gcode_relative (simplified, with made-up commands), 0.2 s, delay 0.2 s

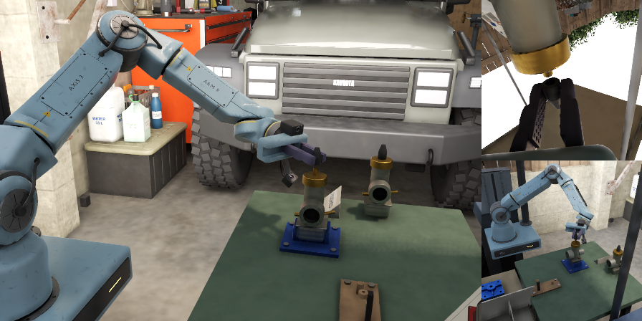R 541 282 1022, 76 -65 -10, 65 76 -1, 17. Camera 583 -531 1300, -21 92 -34, 97 23 0

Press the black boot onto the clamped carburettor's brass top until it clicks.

G91 G1 X-0.2 Y0.6 Z-5.8 A1.1 B-0.3 C0.0 S8.9
